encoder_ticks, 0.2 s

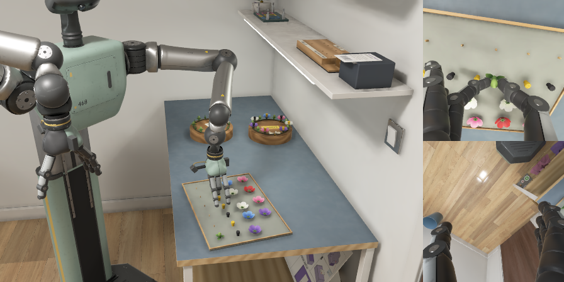R joints -15 135 26 124 -66 37 59, 420 -325 393, 0 0 -100, 0 100 0, 126, tips 0 -75 145, 23 74 147, 0 74 147, -23 74 147. L joints 86 48 -112 110 -67 -11 117, 450 246 69, 0 0 -100, -83 55 0, 8, tips 0 15 145, 23 -85 143, 0 -11 146, -23 -79 144. Torso joints 829. Base. Camera 1249 -820 944, -54 71 -45, 80 60 -1
1876,3582,2345,3461,1300,2468,2719,126,0,-75,145,23,74,147,0,74,147,-23,74,147,3023,2592,776,3297,1283,1922,3376,8,0,15,145,23,-85,143,0,-11,146,-23,-79,144,829,0,0,2048

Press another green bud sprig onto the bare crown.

1876,3583,2345,3461,1300,2468,2719,126,0,-75,145,23,74,147,0,74,147,-23,74,147,3025,2686,768,3358,1278,1904,3349,0,0,6,142,23,-90,139,0,2,141,-23,-78,145,829,0,0,2048
